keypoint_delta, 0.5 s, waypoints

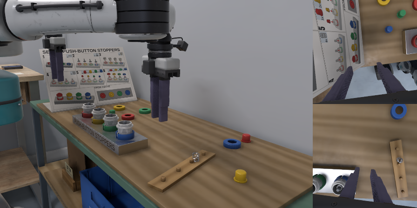R 9 226 761, 0 100 1, 51 1 -86, 31. L -417 178 1163, 0 100 0, 59 0 -81, 67. Base. Camera 344, 0 25 97, 100 0 0

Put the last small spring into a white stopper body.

R586524420501500499501499499 L500500500500501500500501500 B500500500
